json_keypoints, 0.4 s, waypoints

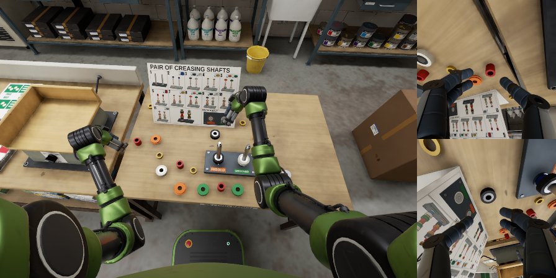R 662 -90 143, -3 43 -90, -98 17 11, 46, tips 0 -32 145, 12 31 146, -12 31 147. L 537 408 122, 28 -25 -93, 67 74 0, 47, tips 0 33 146, 12 -31 146, -12 -31 146. Base. Head 0 58. Camera 98 -7 857, 52 0 -85, 0 -100 0
{"right": {"points": [665.0, -141.5, 251.1, 694.5, -95.6, 139.2, 629.4, -84.2, 146.5], "thumb": [0.0, -32.4, 145.3], "index": [11.5, 31.2, 146.5], "middle": [-11.5, 31.2, 146.7]}, "left": {"points": [503.7, 437.6, 233.2, 559.2, 432.7, 121.8, 514.6, 383.1, 121.7], "thumb": [0.0, 32.5, 145.6], "index": [11.5, -31.2, 146.3], "middle": [-11.5, -31.3, 146.5]}, "base": [0.0, 0.0, 0.000], "head": [-0.001, 1.019]}

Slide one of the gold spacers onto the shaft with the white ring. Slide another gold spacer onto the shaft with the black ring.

{"right": {"points": [667.0, -134.9, 250.6, 696.6, -89.4, 138.4, 631.0, -77.9, 145.9], "thumb": [0.0, -32.6, 145.3], "index": [11.5, 31.6, 146.5], "middle": [-11.5, 30.8, 146.9]}, "left": {"points": [506.0, 443.7, 229.7, 561.3, 438.4, 118.2, 516.6, 388.7, 118.4], "thumb": [0.0, 33.1, 144.9], "index": [11.5, -30.8, 146.4]}, "base": [41.7, 75.8, -0.201], "head": [0.000, 1.019]}
